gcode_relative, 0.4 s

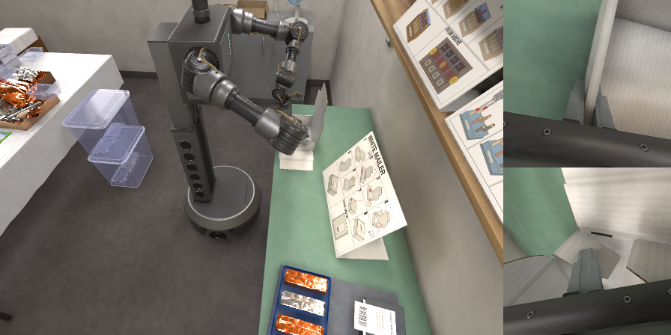R 507 -111 54, 55 30 -78, -82 2 -58, 0. L 448 98 26, 38 -1 -92, -3 -100 0, 9. Base. Camera 339 -1091 978, -7 65 -75, 100 8 -2

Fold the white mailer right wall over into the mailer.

T1 G91 G1 X-27.8 Y-60.0 Z35.5 A-8.7 B-2.5 C22.7 S0.4
T2 G91 G1 X0.0 Y0.0 Z0.0 A0.0 B0.0 C0.0 S5.9
